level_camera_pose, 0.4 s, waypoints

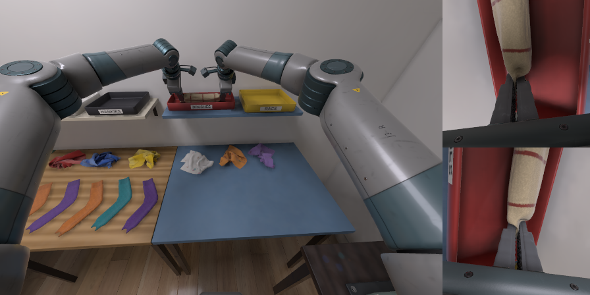R 8 285 757, -5 80 60, -9 -60 79, 4. L -204 284 749, -5 81 59, 8 59 -81, 4. Base. Head 0 39. Camera 664, 0 63 77, 100 0 0
R502571439495580560491440579004 L449571437495581559508559419004 B500500500 E500500

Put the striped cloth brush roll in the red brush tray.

R502571439495580559491440580022 L449571437495581558508559419021 E499500
